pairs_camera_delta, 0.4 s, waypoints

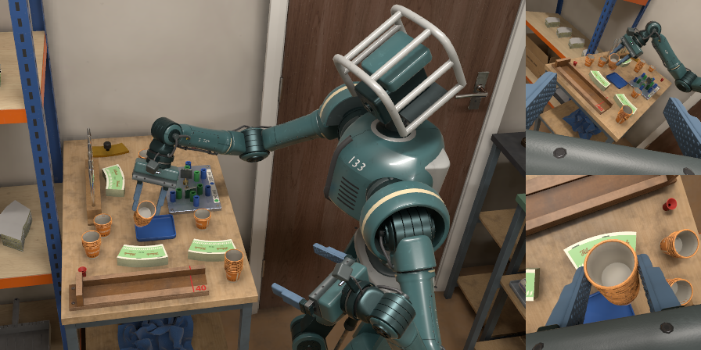R -299 85 1749, -28 93 23, -94 -23 -24, 48. L 69 177 1273, -71 -28 64, 67 -56 49, 110. Base. Camera 1287, 7 -80 -59

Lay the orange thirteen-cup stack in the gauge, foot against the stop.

R: position x=+5 y=+38 z=-39 rotation rx=+14.4 ry=-20.0 rz=-7.3 grip=-3 | L: position x=+0 y=+0 z=+0 | base forward=+0 left=+0 turn_left=+0.0
